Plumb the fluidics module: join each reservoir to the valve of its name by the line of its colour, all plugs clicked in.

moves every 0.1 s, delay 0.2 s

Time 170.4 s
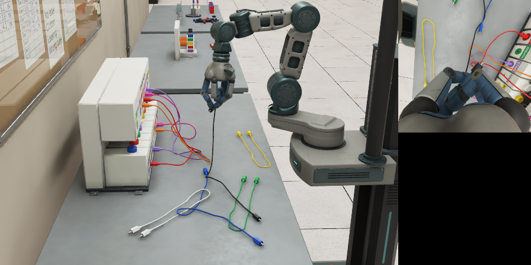C522 R515652687494599488411500545000t500507649i477500594m500522657r516500621e589577702

hold
hold
hold
R502504503
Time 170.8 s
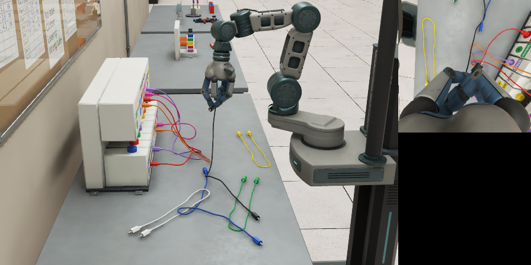C522 R515652687494599488411500545000t500507649i477500594m500522657r516500621e589577702

R505510506
R510519512500501500500
R514526516
R517530519500501500500
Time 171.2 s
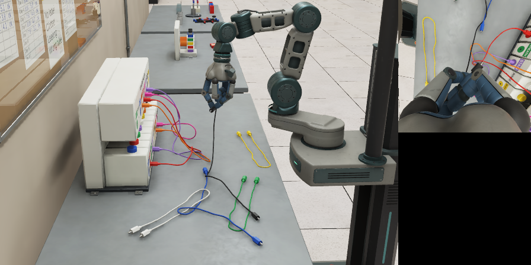C522 R516655689494599488411500545000t500507649i477500594m500522657r516500621e591578703

R517531521
R515531524500501500500e504499508
R512529527e499497513
R508526531e493495517
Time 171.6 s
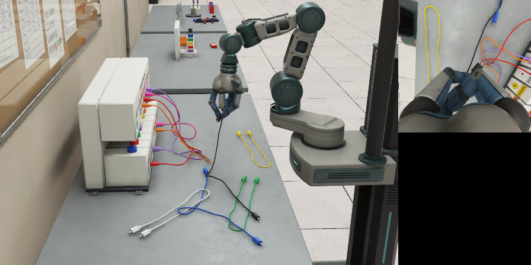C522 R524668697494599488411500546000t500507649i477500594m500522657r516500621e594578705

R503523534500501500500e488495518
R498519537e484497517
R495515539e482499515
R493513538501501501500
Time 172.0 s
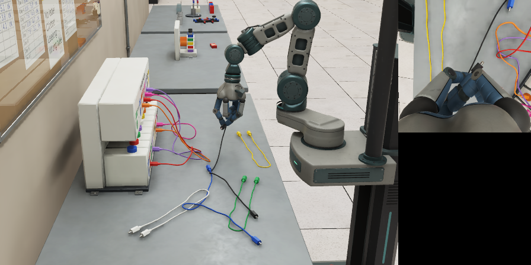C522 R526679711494599487412501547000t500507649i477500594m500522657r516500621e589576712

R493511535
R495508526
R497505516
R498502507
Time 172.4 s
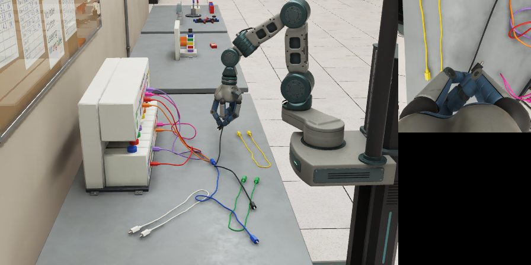C522 R524685727493599488412500548000t500507649i477500594m500522657r516500621e582576718

hold
hold
hold
R500500500
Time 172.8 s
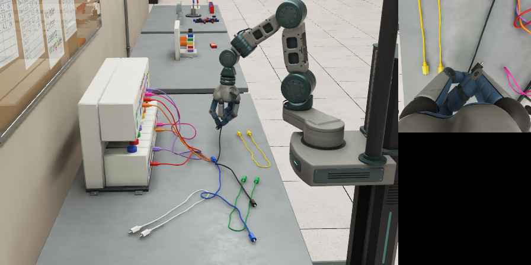C522 R523686730493599488412500548000t500507649i477500594m500522657r516500621e581577719

hold
hold
hold
hold
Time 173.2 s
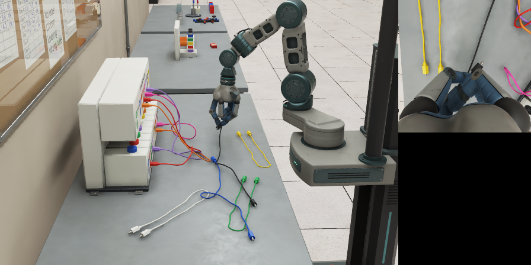C522 R523686730493599488412500548000t500507649i477500594m500522657r516500621e581577719

hold
hold
R499500500501505498500
R498501500502511497500
